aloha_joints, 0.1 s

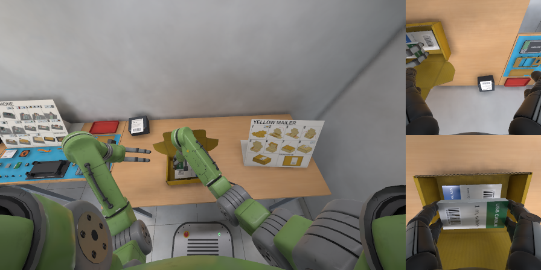R joints -38 10 23 70 133 130 76, 442 81 114, 0 0 -100, -9 100 0, 118, tips 19 -68 147, 18 66 147, -18 66 147, -18 -67 147. L joints 31 -31 55 105 68 -144 -58, 409 339 267, 36 0 -93, 0 100 0, 126, tips 19 101 127, 18 -101 129, -18 -103 128, -18 103 128. Torso joints 813. Base. Head 0 55. Camera 105 2 869, 57 0 -82, 0 -100 0
[0.534, -0.536, 0.965, 1.827, 1.186, -2.505, -1.018, 1.00, 0.019, 0.101, 0.127, 0.018, -0.101, 0.129, -0.018, -0.103, 0.128, -0.018, 0.103, 0.128, -0.655, 0.170, 0.407, 1.223, 2.330, 2.261, 1.318, 0.94, 0.019, -0.068, 0.147, 0.018, 0.066, 0.147, -0.018, 0.066, 0.147, -0.018, -0.067, 0.147, 0.813, 0.000, 0.000, 0.000, -0.001, 0.960]

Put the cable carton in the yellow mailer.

[0.534, -0.535, 0.966, 1.827, 1.187, -2.506, -1.017, 1.00, 0.019, 0.101, 0.127, 0.018, -0.102, 0.128, -0.018, -0.102, 0.128, -0.018, 0.102, 0.128, -0.655, 0.186, 0.360, 1.208, 2.376, 2.188, 1.363, 0.82, 0.019, -0.054, 0.150, 0.018, 0.042, 0.150, -0.018, 0.044, 0.151, -0.018, -0.045, 0.151, 0.813, 0.000, 0.000, 0.000, 0.000, 0.960]
